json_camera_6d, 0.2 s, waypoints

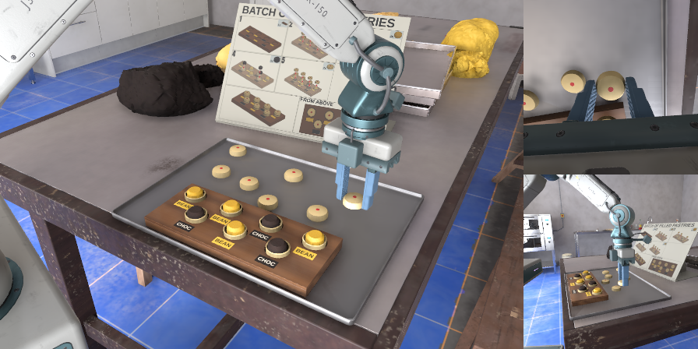R 153 35 735, 1 86 52, 78 32 -54, 36. Base. Camera 477, 0 -85 -52
{"arm": {"position": [0.153, 0.035, 0.735], "rotation": [0.623, -0.408, 0.667, 0.782, 0.319, -0.536], "gripper": 0.036}, "base": [0.000, 0.000, 0.000]}

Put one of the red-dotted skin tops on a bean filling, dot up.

{"arm": {"position": [0.112, 0.049, 0.698], "rotation": [0.624, -0.406, 0.668, 0.782, 0.319, -0.536], "gripper": 0.036}, "base": [0.000, 0.000, 0.000]}
